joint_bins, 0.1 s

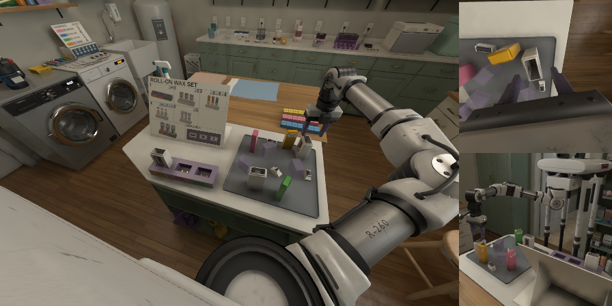R joints 49 104 -91 75 -77 93 12, 833 -117 147, 0 -2 -100, 25 -97 2, 60. Torso joints 633. Base. Camera 244 29 564, 63 24 -74, 36 -93 0

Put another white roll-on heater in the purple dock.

127 128 128 128 128 128 127 140 128 128 128 128
